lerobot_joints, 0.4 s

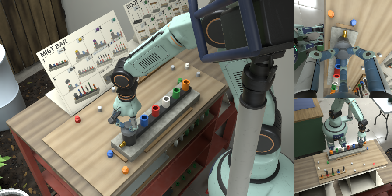R joints -25 15 117 -4 42 47, 371 176 151, 0 0 -100, 95 -32 0, 24, tips 0 -21 146, 18 9 146, -16 11 145. Torso joints 291. Base. Camera -176 682 1082, 46 -51 -73, -74 -67 0
{"j1.pos": -25.1, "j2.pos": 14.8, "j3.pos": 116.8, "j4.pos": -4.4, "j5.pos": 42.3, "j6.pos": 46.7, "grip.pos": 17, "thumb_x.pos": 0.0, "thumb_y.pos": -20.7, "thumb_z.pos": 145.9, "index_x.pos": 18.2, "index_y.pos": 9.1, "index_z.pos": 145.6, "middle_x.pos": -16.1, "middle_y.pos": 11.2, "middle_z.pos": 145.3, "t1.pos": 290.6, "forward.pos": 0.0, "left.pos": 0.0, "turn_left.pos": 0.0}

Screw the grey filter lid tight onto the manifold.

{"j1.pos": -25.2, "j2.pos": 14.9, "j3.pos": 116.8, "j4.pos": -4.4, "j5.pos": 42.3, "j6.pos": 58.6, "grip.pos": 7, "thumb_x.pos": 0.0, "thumb_y.pos": -0.8, "thumb_z.pos": 136.0, "index_x.pos": -6.8, "index_y.pos": -3.9, "index_z.pos": 130.6, "middle_x.pos": 3.9, "middle_y.pos": -6.8, "middle_z.pos": 130.3, "t1.pos": 290.5, "forward.pos": -0.2, "left.pos": 0.2, "turn_left.pos": 0.0}
